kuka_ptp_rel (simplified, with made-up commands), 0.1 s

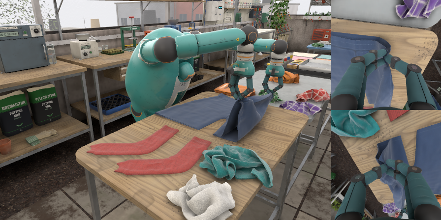R joints 105 71 -68 92 99 -97 -113, 536 -261 990, 0 0 -100, -93 36 0, 0, tips 0 -5 142, 12 8 145, -12 6 144. L joints 99 47 -64 75 -94 96 45, 588 141 903, -1 1 -100, 100 -8 -1, 0, tips 0 6 142, 12 -7 145, -12 -7 145. Torso joints 422. Base. Camera 779 -1171 1317, -51 77 -39, 84 55 -1

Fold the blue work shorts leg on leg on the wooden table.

R: PTP_REL {A1 0.02, A2 0.28, A3 0.17, A4 0.68, A5 0.13, A6 -0.10, A7 -0.07}
L: PTP_REL {A1 0.00, A2 0.12, A3 0.05, A4 0.29, A5 0.07, A6 0.08, A7 0.19}
